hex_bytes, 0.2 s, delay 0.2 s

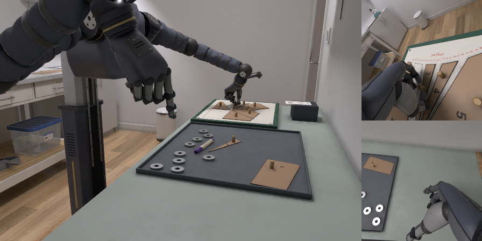R -59 108 580, -8 84 54, 74 41 -53, 72, tips 15 -12 123, 15 106 124, 6 44 75, -10 40 66, -21 39 60. L 298 339 1622, 0 100 0, 37 0 -93, 11, tips 17 -28 106, 17 -66 108, 6 -43 74, -10 -40 66, -21 -39 59. Base. Camera 363, 0 26 97, 100 0 0

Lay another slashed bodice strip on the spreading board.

800800800800800800403800800800800800800800800800800800800800800800800800800800800800F748008008007F981D801800800800800800800800800800800800800
